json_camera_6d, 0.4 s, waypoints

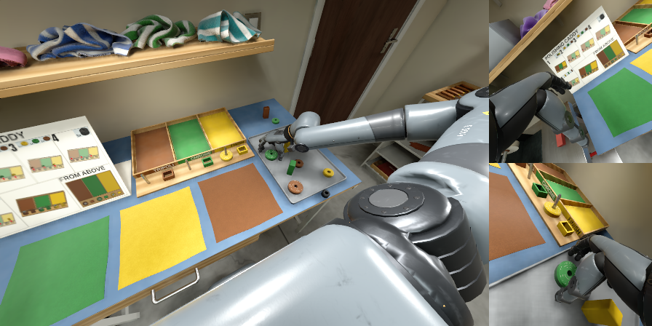R 117 -44 729, -1 63 78, -80 -47 37, 79, tips 16 -1 123, 28 94 125, 6 94 125, -13 40 67. L -628 239 175, 0 61 79, 43 71 -56, 96, tips 17 13 122, 29 -106 123, 6 -107 125, -18 -107 121. Base. Head -26 52. Camera 1391, 0 -62 -79
{"right": {"position": [0.117, -0.044, 0.729], "rotation": [-0.599, 0.621, -0.505, -0.800, -0.472, 0.370], "gripper": 0.079, "thumb": [0.016, -0.001, 0.123], "index": [0.028, 0.094, 0.125], "middle": [0.006, 0.094, 0.125], "ring": [-0.013, 0.040, 0.067]}, "left": {"position": [-0.628, 0.239, 0.175], "rotation": [0.904, -0.338, 0.263, 0.428, 0.713, -0.555], "gripper": 0.096, "thumb": [0.017, 0.013, 0.122], "index": [0.029, -0.106, 0.123], "middle": [0.006, -0.107, 0.125], "ring": [-0.018, -0.107, 0.121]}, "base": [0.000, 0.000, 0.000], "head": [-0.452, 0.902]}

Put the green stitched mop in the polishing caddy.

{"right": {"position": [0.117, -0.040, 0.735], "rotation": [-0.607, 0.621, -0.497, -0.795, -0.481, 0.371], "gripper": 0.078, "thumb": [0.016, 0.001, 0.123], "index": [0.028, 0.093, 0.125], "middle": [0.006, 0.093, 0.125], "ring": [-0.013, 0.040, 0.067]}, "left": {"position": [-0.628, 0.240, 0.175], "rotation": [0.904, -0.338, 0.263, 0.428, 0.713, -0.555], "gripper": 0.096, "thumb": [0.017, 0.013, 0.122], "index": [0.029, -0.106, 0.123], "middle": [0.006, -0.107, 0.125], "ring": [-0.018, -0.107, 0.121]}, "base": [0.000, 0.000, 0.000], "head": [-0.449, 0.901]}
